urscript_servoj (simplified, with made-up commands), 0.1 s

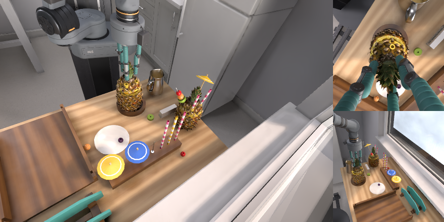R joints 43 -88 7 113 -20 71 20, 378 95 209, -1 0 -100, -9 100 0, 40. Torso joints 732. Base. Camera 899 -20 638, -55 34 -77, 36 92 15
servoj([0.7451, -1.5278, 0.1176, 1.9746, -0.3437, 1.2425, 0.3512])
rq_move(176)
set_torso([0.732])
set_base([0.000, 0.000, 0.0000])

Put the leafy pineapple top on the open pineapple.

servoj([0.7468, -1.5456, 0.1278, 2.0009, -0.3271, 1.1971, 0.3814])
rq_move(182)
set_base([0.000, 0.000, -0.0004])
